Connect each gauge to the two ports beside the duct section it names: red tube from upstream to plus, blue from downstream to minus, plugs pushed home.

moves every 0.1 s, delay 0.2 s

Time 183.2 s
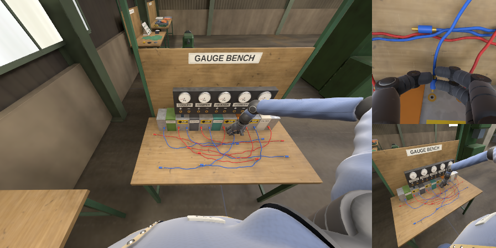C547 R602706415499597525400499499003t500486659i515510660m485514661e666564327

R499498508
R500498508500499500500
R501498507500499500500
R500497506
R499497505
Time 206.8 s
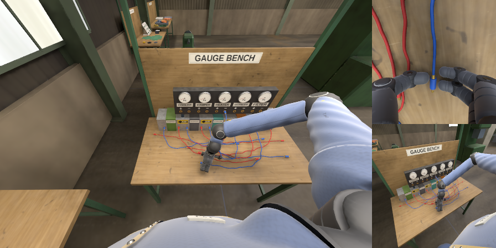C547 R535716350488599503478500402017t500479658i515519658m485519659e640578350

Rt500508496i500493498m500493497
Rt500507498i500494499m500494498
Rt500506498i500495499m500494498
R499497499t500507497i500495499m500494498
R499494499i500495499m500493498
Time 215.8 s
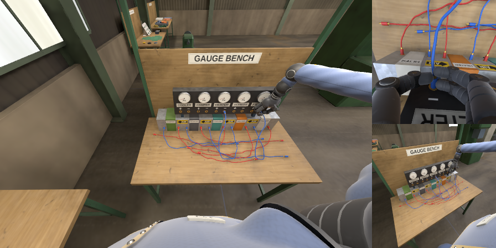C547 R646659426500599517400500496001t500487659i515508659m485514661e678547312

R498498502
R499498500t500514490i500493495m500486492
R499498499t500501496i500504499m500498496
R499498499t500491500i500513501m500506499
Rt500489500i500513501m500508499
R499497499t500489501i500512501m500509500
R499496497t500495501i500505501m500504501
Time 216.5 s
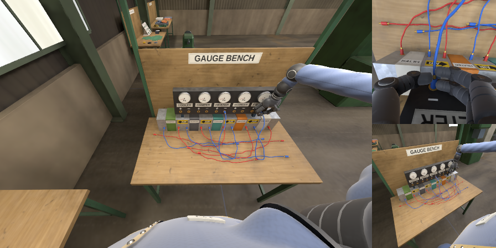C547 R646660425500598518400500497006t500485657i515513659m485515659e679547310

R499495497t500499500i500501500m500501500
R499494497t500501500
R499491497m500499500
R499487495
R499482490
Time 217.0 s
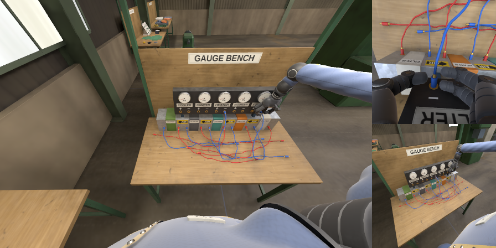C547 R646658425500598517400500497024t500476658i515522660m485522660e679547310

R499479483500501500500
R498478473500503500500
R497479464499506500500
R492481458499510500500e511497474
R486486455498513501500
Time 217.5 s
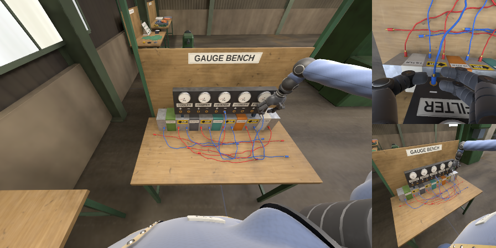C547 R646650418500598518400500499023t500477658i515522660m485522660e683545302

R479492453498518501500
R473499452497523501500
R470509454497526501500
R470518458497527502500
R474529462497527502500
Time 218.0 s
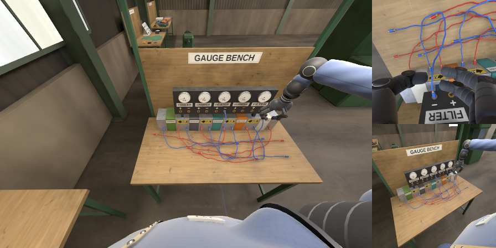C547 R638644395505599515404500527023t500477658i515522660m485522660e688545290

R476537466497527502500
R478543469497527503500e498506509
R479545470498527503500e497506508
R480545472498527503500
R481545472498526503500
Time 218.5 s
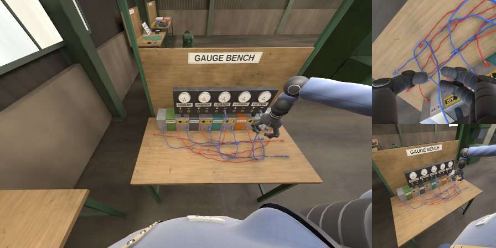C547 R625661375508599508430500571023t500477658i515522660m485522660e688548292

R484544475499523503500
R486541479500520502500
R489538484500515502500
R491535487500510502500e496509507
R493533490500506501500e496509508
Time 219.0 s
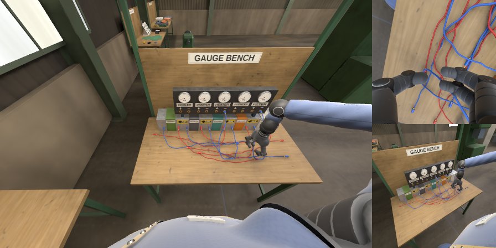C547 R616686361507600502468501595023t500477658i515522660m485522660e685554298

R495531493501504501500e496508507
R496530493501503501500e496509506
R496527494501503501500e495511506
R496525495
R497521497500501500500
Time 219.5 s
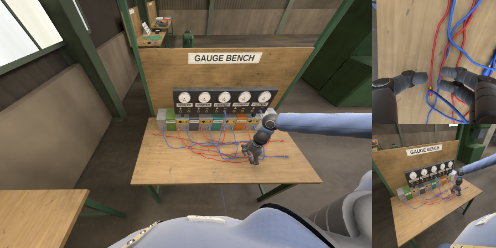C547 R613705356506600501481500598023t500477658i515522660m485522660e682559303

R498516498500501500500
R499511498
R500507497i500500501
R500508497
Ri500501503m500502503
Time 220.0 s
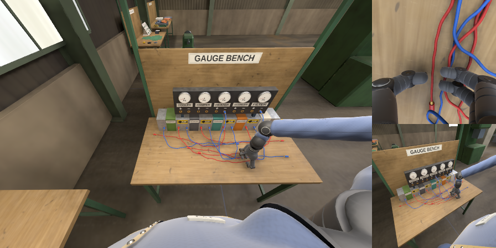C547 R612715356505600501483500599022t500477658i515521658m485520658e680564307

hold
Ri500502504m500503505
hold
Rt500504500i500499504m500500504
Rt500505500i500498503m500498503
Rt500505500i500497502
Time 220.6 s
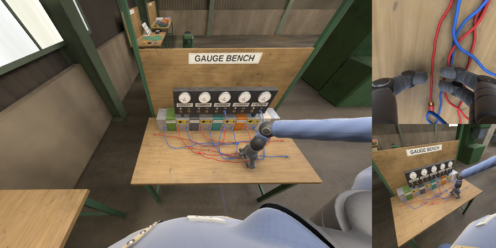C547 R612715356505600503483498599020t500477658i515520658m485519658e681564306

Rt500504500i500502501m500503502
Rt500503500i500504501
Rt500503500
Rt500503500
Rt500504500
Rt500504500
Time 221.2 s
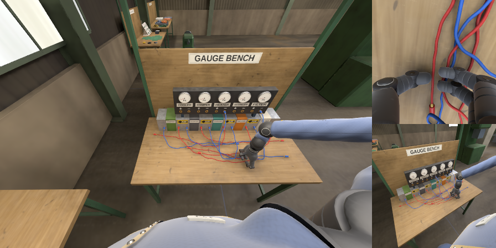C547 R612716356505600502483499599011t500484658i515518658m485518657e680564307

Rt500504500
Rt500503500
Rt500503500
Rt500503500
Rt500503500
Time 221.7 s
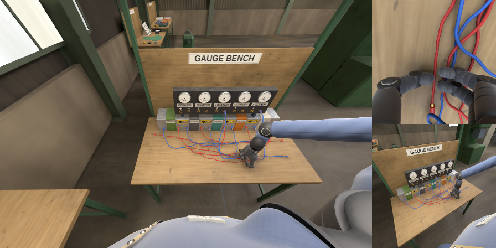C547 R612716356505600502483499599006t500490658i515518658m485518657e680564307

Rt500503500
Rt500503500
Rt500503500
Rt500499500m500503503
Rt500500499i500500502m500500502
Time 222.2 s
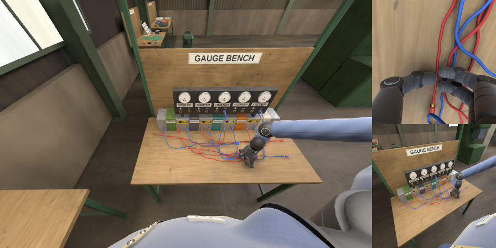C547 R612716356505600502483499599002t500494658i515518658m485518657e680564307

Rt500502500i500498503m500498503
hold
Ri500498503m500498503
Rt500501500i500497502m500498502
R500501496m500497502
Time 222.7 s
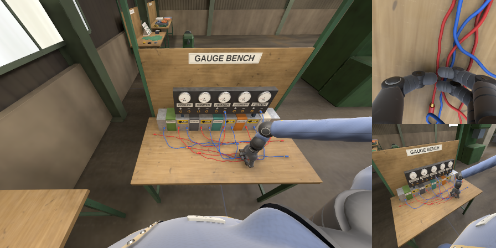C547 R612716356505600502483499599000t500495659i515516659m485515658e680564307

R499500494499499500500t500502498i500500501m500501501
R495498488499496500500t500505496i500497499m500498499
R491496482499493499500t500508495i500495498m500496498
R487496477499490499500
R484496473499489500500i500495498
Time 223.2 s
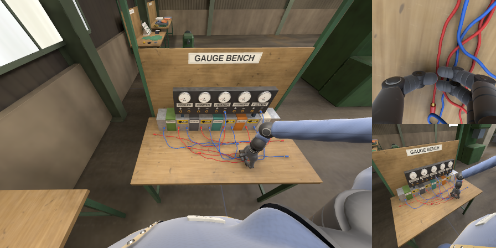C547 R610715352505600502478499598000t500496659i515515660m485515659e681564305

R483497472500488500500m500495498
R483498473500488500500e501499499
R486500476500489500500
R488501481500491500500
R492503487499495500500
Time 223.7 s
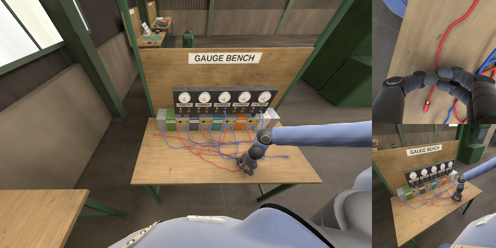C547 R603715339505600502460500591000t500497659i515515660m485515659e681565305

R496503495500498500500
Rt500500497i500497498m500498499
Rt500489499i500503500m500503500
Rt500481501i500506501m500506501
Rt500481501i500507501m500507501
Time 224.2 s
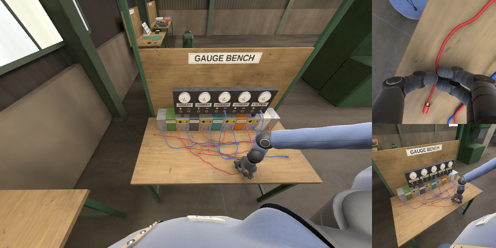C547 R601716335505600503453500588000t500494658i515515659m485514659e681566305

Rt500489501i500505501m500505501
Rt500494501
Rt500497500
hold
R500498499
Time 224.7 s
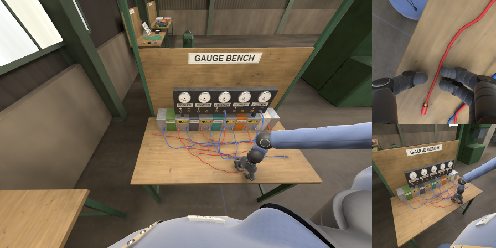C547 R601716335505600503453500588022t500477659i515521660m485521660e681566305

R499495499t500501500
R499489499
R499483499
R499484499t500501500
R499488498
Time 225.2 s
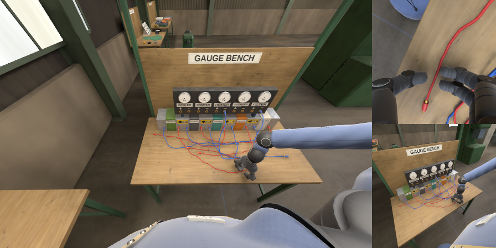C547 R601713335505600503453500589023t500476659i515522660m485521660e681565304

R499493499
hold
hold
hold
R501497498
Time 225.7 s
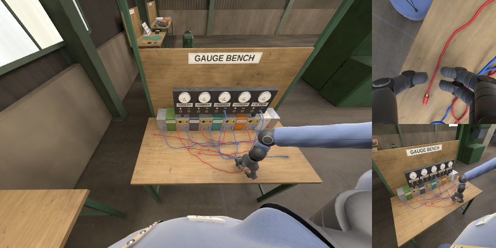C547 R601709335505600503453500589022t500477658i515522660m485521660e682563302

R505494498500501500500
R511488498500503499500
R518483497500505499500
R526478498501507499500
R533476498501508499500
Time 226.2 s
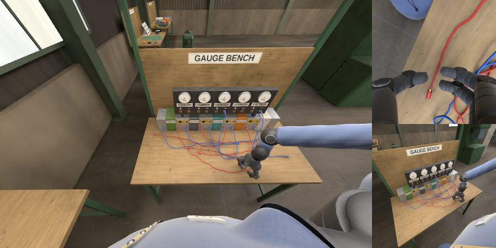C547 R604706335505600502456500590022t500477658i515522660m485521660e684562299

R540478500500508499500
R546482504500508499500
R551486507500508498500
R554488508500508498500
R555489509500508498500
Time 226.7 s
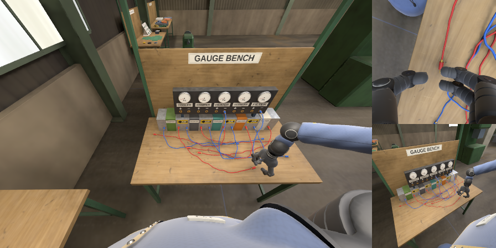C547 R626696336507600502470500595022t500477658i515522660m485521660e692555279

R556491510501508498500
R553494513501508498500
R549498515500507498500
R544502520500506498500
R540507523501506498500
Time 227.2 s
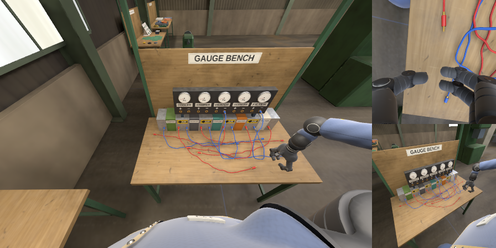C547 R655692343509600501484500599022t500477658i515522660m485521660e695551263

R537510526501506499500
R536512526501506499500
R532513524501505498500
R529514522501504498500
R524516518501503499500
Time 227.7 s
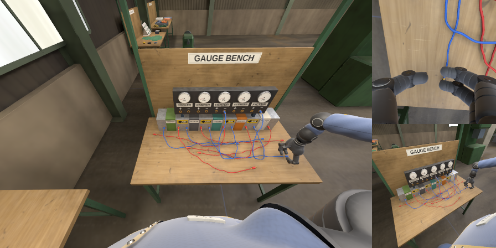C547 R677698356511599500496500600022t500477658i515522660m485521660e694552268

R520517513500502499500e495504523
R514515509e495503521
R510511506501501499500
R506507503
R503503500
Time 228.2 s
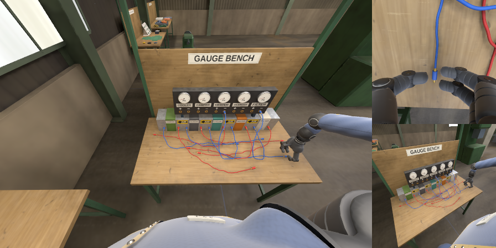C547 R689708365512599500500500600022t500477658i515522660m485521660e691555279

hold
hold
hold
hold
R498501499
R497504499
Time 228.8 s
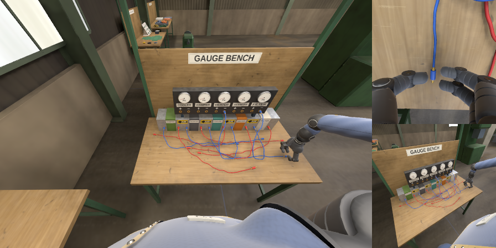C547 R690709366512599500500500600022t500477658i515522660m485521660e691556280

R496507498500501500500
R496510498
R497511499
R498509500t500504500i500496500m500497500
R499506499t500502499i500498499m500498499
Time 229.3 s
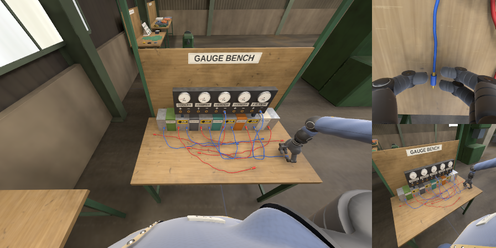C547 R689714365512599500501500600022t500477658i515522660m485521660e691557282

R499504499t500503500i500497500m500497500
Rt500502499i500498500m500498499
Rt500506497i500496499m500495498
Rt500506497i500495499m500495498
Rt500508496i500494498m500493497
